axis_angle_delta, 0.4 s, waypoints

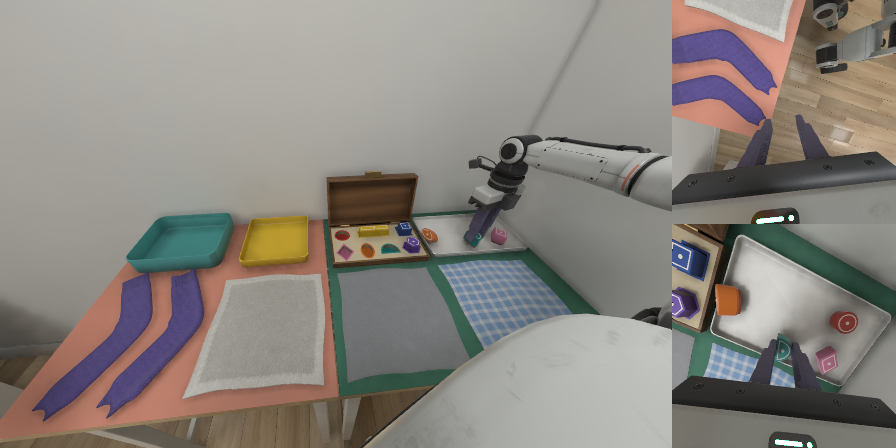R 354 -654 823, 0 0 -100, -15 -99 0, 28. L 400 300 934, 0 0 -100, -100 0 0, 44. Base. Head -31 39. Camera 143 -44 1274, 66 -40 -64, -51 -86 0

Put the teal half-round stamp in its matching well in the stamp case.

right position: 0.9 1.9 4.5; rotation: 0.00 -0.03 1.00 6.3; gripper: 0.0
left position: 0.0 0.0 0.0
base: 0.0 0.0 0.0
